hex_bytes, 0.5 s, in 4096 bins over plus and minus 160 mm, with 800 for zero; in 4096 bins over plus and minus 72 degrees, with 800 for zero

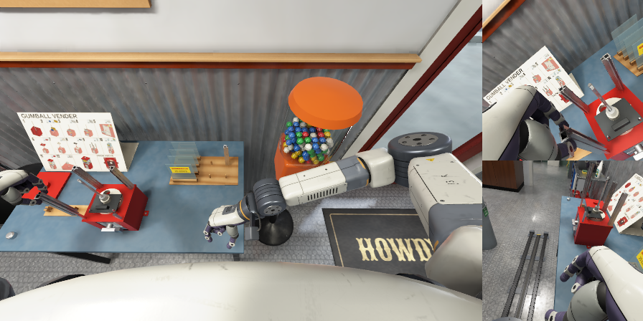R -63 605 121, -14 89 -44, -96 -2 28, 28, tips 15 17 125, 15 76 126, 7 43 74, -10 40 66, -21 39 60. L -585 525 232, 1 100 2, 0 2 -100, 8, tips 15 -29 124, 16 -59 126, 7 -45 63, -10 -43 56, -22 -42 51. Base. Head 0 56. Camera 864, 0 83 56, 100 0 0

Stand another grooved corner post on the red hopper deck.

800800800800800800B60800800800800800800800800800800800800800800800807802887800800800FFF800800800800800800800800800800800800800800800800800800800800
